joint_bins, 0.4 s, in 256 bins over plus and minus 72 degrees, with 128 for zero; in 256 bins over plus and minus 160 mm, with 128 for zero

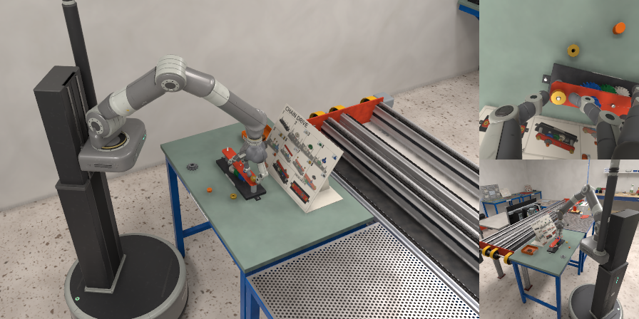R joints 20 46 33 98 -48 53 -117, 629 48 98, 0 0 -100, -68 73 0, 35, tips 0 -30 176, 30 124 157, 0 28 178, -30 122 159. Torso joints 798. Base. Camera 704 -1501 1352, -7 80 -60, 100 9 0

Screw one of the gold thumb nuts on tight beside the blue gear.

146 140 155 128 96 143 62 41 128 132 128 128 128 128 128 124 128 128 128 128 128 128 128 128
